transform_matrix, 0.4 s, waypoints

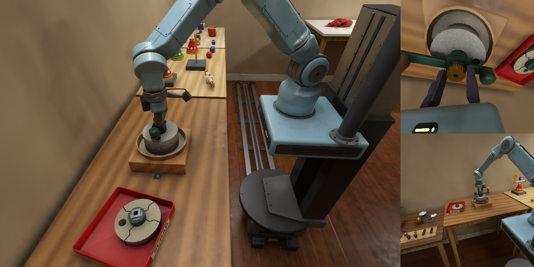R 562 243 164, 1 0 -100, -45 89 -1, 39. Base. Camera 382 767 557, 7 -77 -64, -100 -8 -2
matrix: -0.895 -0.446 0.011 0.562 -0.446 0.895 -0.004 0.243 -0.009 -0.008 -1.000 0.164; gripper: 0.039
base: 0.000 0.000 0.000

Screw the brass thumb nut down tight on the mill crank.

matrix: -0.178 -0.984 0.006 0.552 -0.984 0.178 -0.001 0.229 0.000 -0.007 -1.000 0.165
base: 0.000 0.001 0.000
